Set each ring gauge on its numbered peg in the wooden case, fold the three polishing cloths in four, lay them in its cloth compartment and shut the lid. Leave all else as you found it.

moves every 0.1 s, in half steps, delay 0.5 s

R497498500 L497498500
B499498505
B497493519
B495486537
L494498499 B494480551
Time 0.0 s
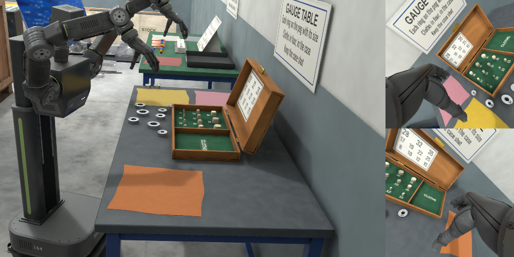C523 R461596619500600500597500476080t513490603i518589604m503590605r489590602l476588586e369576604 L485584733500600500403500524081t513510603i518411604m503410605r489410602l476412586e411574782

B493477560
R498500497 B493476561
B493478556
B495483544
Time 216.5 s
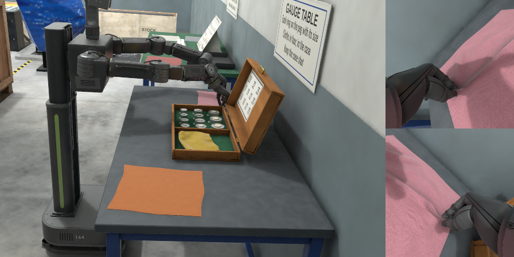C523 R551672744500600500600500499000t512529605i521540605m505542605r492536547l482535542e470619696 L552672802500600499400500501000t513469605i521460605m505459605r491465547l482466543e457615823

hold
R498496497 L497498500
R498486497 L497490500
R496466498 L496474501
R492446499 L493456498
R488430497 L489444496502502499500
R483426495501500502500 L489438496
R482426496 L488440497
R478428497 L488440497
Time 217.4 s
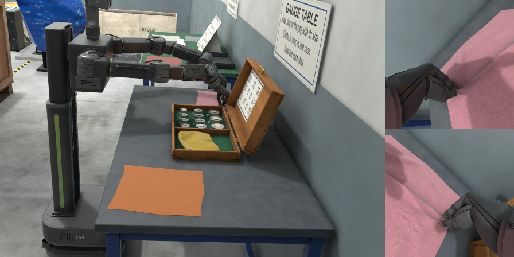C523 R551671744500600500600500499000t512529605i521540605m505542605r492536547l482535542e470619695 L552672802500600499400500501000t512468605i521460605m505459605r492464547l482465542e457615823

R473430495500502500500 L483442498e493470508
R471430495 L480442498e492470509
R465432495 L479442496e493472508
R459436494e496452475 L476444496e490474510
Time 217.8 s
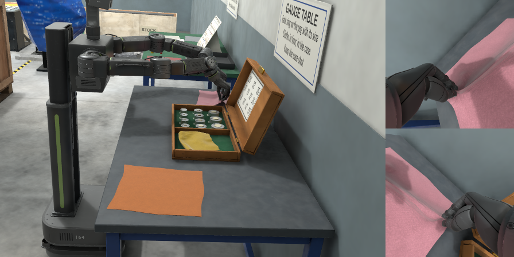C523 R550661744500600500600500499000t512529605i521540605m505542605r492536547l482535542e471613692 L551663802500600500400500501000t512468605i521460605m505459605r492464547l482465542e456611825

R451444493500502500500e492440471 L473444495500502500500
R441454490501506502500e488434469 L469448494
R434468488501512502500e483430472 L465450492500504500500
R430480486500516503500e478428479 L460456488501504502500
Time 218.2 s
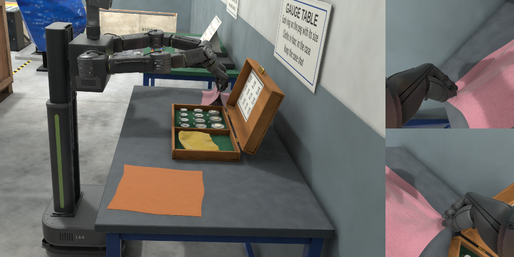C523 R546647744500600500600500498000t512529605i521540605m505542605r492536547l482535542e471604687 L549652802501600500400501502000t512468605i521460605m505459605r492464547l482465542e453604828

R426492484500518503500e476428486 L453466486501510502500
R425498486500518503500e476438486 L449474484501518502500
R425502486498516501500e474442490 L445486482500522500500
R426502484498516501500e474450493 L443492479500522500500
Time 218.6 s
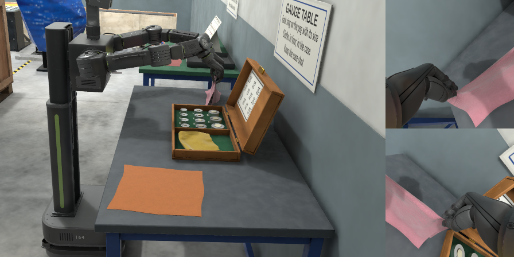C523 R539638744501600500600499497000t512529605i521540605m505542605r492536547l482535542e470595682 L545644801501600500400501502000t512468605i521460605m505459605r492464547l482465542e451601830

R426502484498516501500e475454494 L443498479498520501500
R426502484500516503500e472452500 L443502476498520501500
R426502484500514503500e473456501 L444502478498520501500
R430502486500514503500 L447502478501520502500
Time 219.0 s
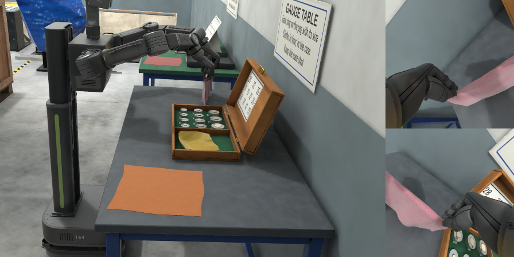C523 R526636742501600501599500487000t512529605i521540605m505542605r492536547l482535542e465583678 L538637799500600501400500508000t512468605i521460605m505459605r492464547l482465542e447598835

R446500489498512501500 L458502482501516502500
R461500493e487480506 L472502487
Re491486507 L484502492498506501500
R489500496501502502500 L492500496
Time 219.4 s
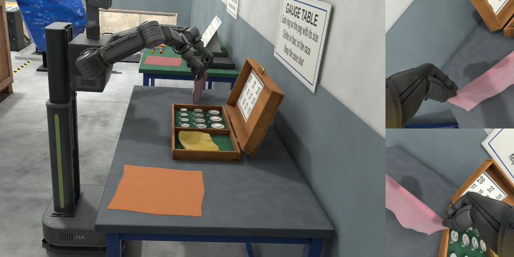C523 R514636740501600500597499477000t512529605i521540605m505543605r492536547l482535542e461573676 L528637796501600500402501520000t512468605i521460605m505459605r492464547l482465542e441598841

hold
hold
hold
hold
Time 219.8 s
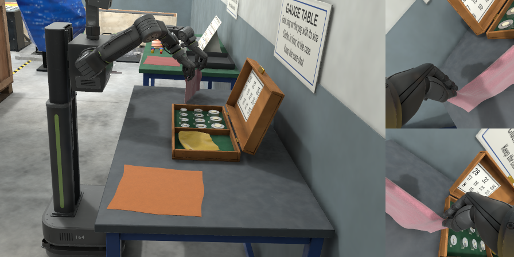C523 R503637738500600500596500470000t512529605i521540605m505543605r492536547l482535542e456567677 L520637793500600501404500530000t512468605i521461605m505459605r492464547l482465542e437599844

hold
hold
hold
hold
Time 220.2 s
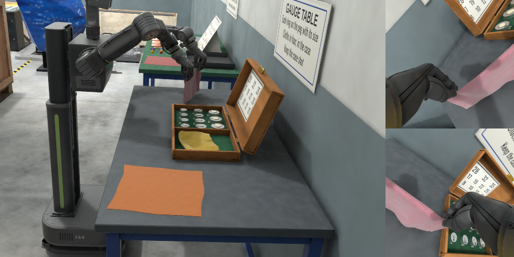C523 R503637738500600500595500470000t512529605i521540605m505543605r492536547l482535542e456567677 L520637793500600500405500531000t512468605i521461605m505459605r492464547l482465542e437599844

hold
hold
hold
hold
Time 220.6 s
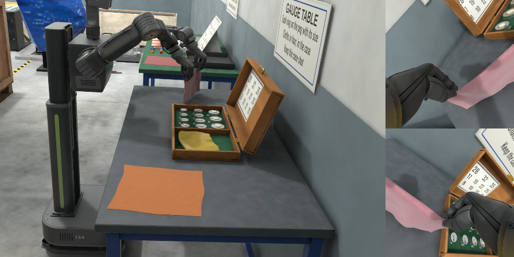C523 R503637738500600500595501470000t512529605i521540605m505543605r492536547l482535542e456567677 L520637793500600500405500531000t512468605i521461605m505459605r492464547l482465542e437599844

hold
hold
hold
R493502501499500498500 L492502499502500499500
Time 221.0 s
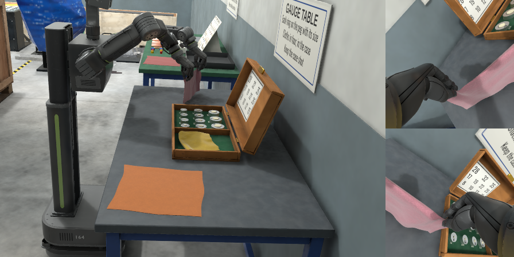C523 R503637738500600500595501470000t512529605i521540605m505543605r492536547l482535542e456567677 L520637793500600500405500531000t512468605i521461605m505459605r492464547l482465542e437599844

R487508503 L486506501
R474516505 L474514505500500497500
R463524509499500498500 L463522509
R456528512499500496500 L455526510498500497500
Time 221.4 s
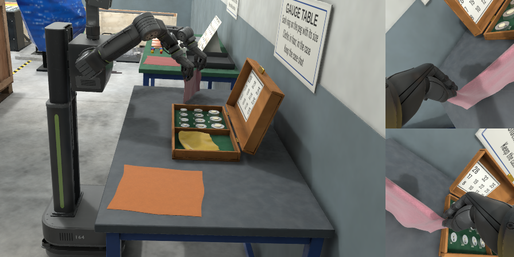C523 R503637738500600500595501470000t512529605i521540605m505543605r492536547l482535542e456567677 L520637793500600500405500531000t512468605i521461605m505459605r492464547l482465542e437599844

R452528513499500496500 L450526511
R447524514499500496500e489486534 L447524514499500496500
R447522514e479476542 L447522514
R444522513498500497500e479478545 L447522514499500496500
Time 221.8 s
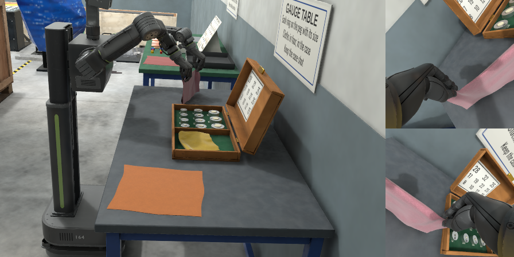C523 R500639739500600500595500470000t512529605i521540605m505543605r492536547l482535542e456567678 L517639793501600500405501530000t512467605i521461605m505459605r492464547l482465542e435600846

R446524512e487490538 L447524514
R449528513499500496500e495500535 L449526513499500498500
R450530511499500496500e508514529 L450530511498500497500
R452534513499500496500e518528526 L453532512499500496500
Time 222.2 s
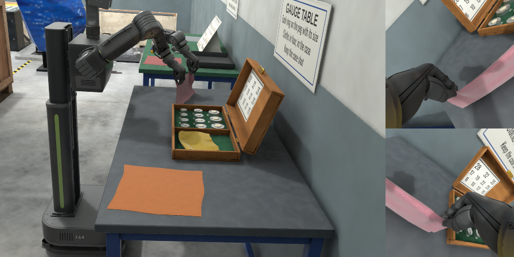C523 R492644741503600499595497470000t512529605i521540605m505543605r492536547l482535542e455566682 L509644796504600499405504530000t512467605i521461605m505459605r492464547l482465542e428603851

R453534512499500496500e526538523 L453534512499500496500
R455536510499500496500e526544523 L455536510499500496500
R455536510499500496500e519536531 L455536510499500496500
R455538510499500496500e506528543 L457538511499500496500
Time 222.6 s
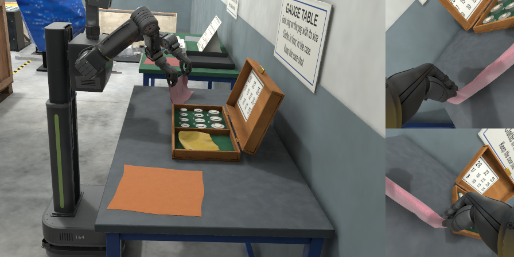C523 R483649744505600498595494470000t512529605i521540605m505543606r492536547l482535542e452563689 L500648798506600499405506530000t512467605i521461605m505459605r492464547l482465542e420606855

R455540510498500494500e497518551 L457538511499500496500
R456542509498500494500e491516556 L457540511496500495500
R459542509498500494500e489516557 L459542509496500495500
R463542509e489518557 L462542510
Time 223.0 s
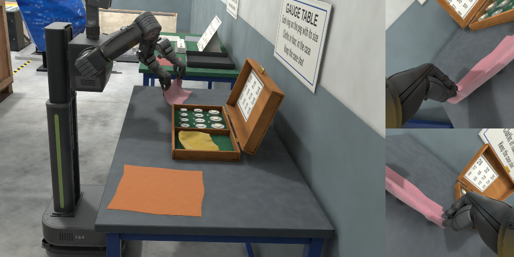C523 R475655746508600497595491470000t512529605i521540605m505543606r492536547l482535542e456568693 L492655801509600498405509530000t512467605i521461605m505459605r492464547l482465542e411609859

R465540507499500496500e487518554 L465540507499500496500
R471532505e489516544 L471530505
R480522503499500496500 L480522503500500497500
R487510500 L488510501
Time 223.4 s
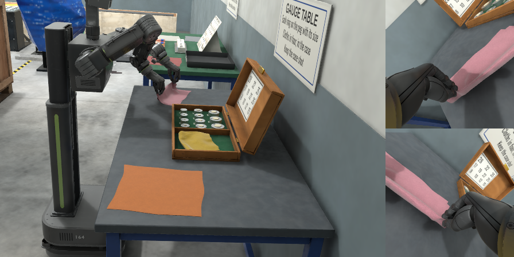C523 R468662749512599496595488470000t512529605i521540605m505543606r492536547l482535542e456572701 L485662803512599496405512530000t512468605i521461605m505459604r492464547l482465542e402613861

hold
hold
R499500498
hold
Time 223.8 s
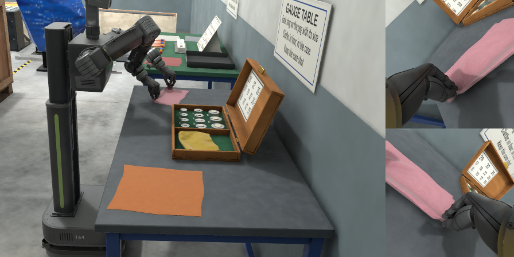C523 R462669750514599495594485470000t512530605i521540605m505543606r492536547l482535542e454575711 L479669805514599496406515530000t512468605i521461605m505459604r492464547l482465542e396615861

hold
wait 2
L500500497
hold
hold
